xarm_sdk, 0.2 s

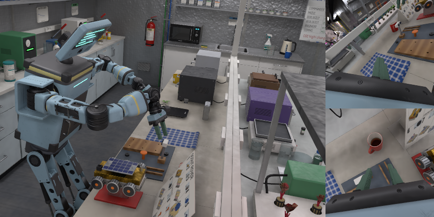R 610 -104 228, 40 -14 -91, -29 -96 2, 45. L 447 385 212, 73 -61 -32, -63 -43 -64, 0. Base. Camera 846 -1547 953, -16 92 -37, 98 20 9
right.set_servo_cartesian([610.2, -103.8, 228.1, 178.7, -24.9, -16.4])
right.set_gripper_position(351)
left.set_servo_cartesian([447.5, 385.5, 211.5, -116.2, -44.4, -110.6])
left.set_gripper_position(0)
base.move(0.0, 0.0, 0.0)

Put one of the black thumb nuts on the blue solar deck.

right.set_servo_cartesian([610.1, -103.1, 228.0, 178.7, -24.9, -16.4])
left.set_servo_cartesian([447.2, 386.1, 211.2, -116.2, -44.5, -110.7])
left.set_gripper_position(1)
base.move(0.0, 30.0, 0.0)
